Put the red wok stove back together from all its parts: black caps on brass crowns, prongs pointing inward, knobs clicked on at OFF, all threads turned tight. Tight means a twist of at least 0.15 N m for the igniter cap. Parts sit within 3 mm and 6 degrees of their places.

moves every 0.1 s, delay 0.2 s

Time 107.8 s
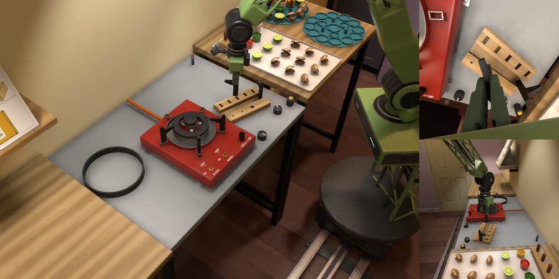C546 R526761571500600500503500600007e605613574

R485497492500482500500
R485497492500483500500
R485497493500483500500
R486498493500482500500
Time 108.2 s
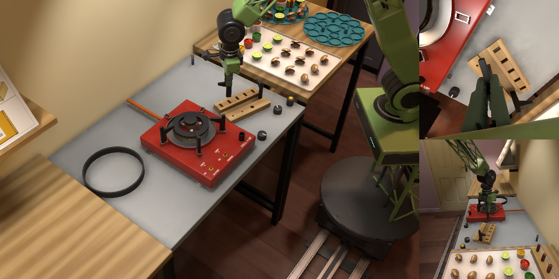C546 R520760567500600500475500597007e602615572

R485498492499482500500
R485499491499482500500
R486499492500483501500
R486500492500483501500
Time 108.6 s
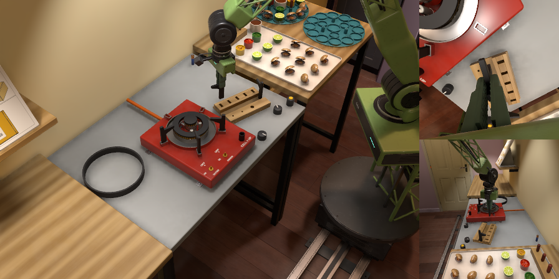C546 R513759564500600500449501586007e598617570

R485499492500482500500
R485501492500482500500
R486501492500483500500
R486502492500483500500
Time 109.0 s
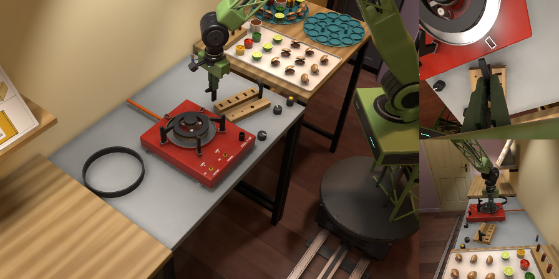C546 R506759560500600500428500569007e594619568

R485503492500482501500
R486504493500483500500
R488505493500486500500
R492507495500490500500
